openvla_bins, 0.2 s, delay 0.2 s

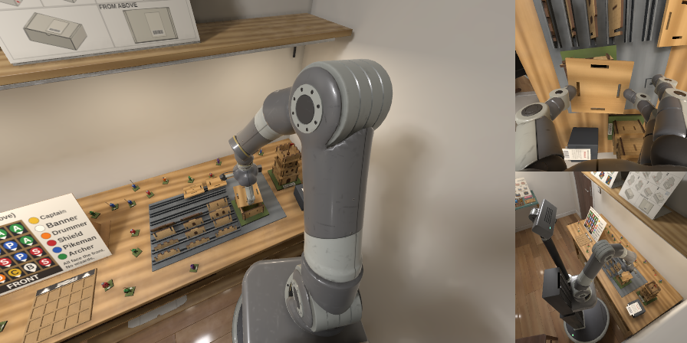R -48 86 830, -1 63 78, -27 -75 60, 84, tips 0 -56 176, 30 95 176, 0 51 178, -30 96 176. Base. Camera 1645, 0 -64 -77

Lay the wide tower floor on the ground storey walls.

129 135 132 126 124 123 115 128 128 128 128 128 128 128 128 128 128 128 128 128 128 128
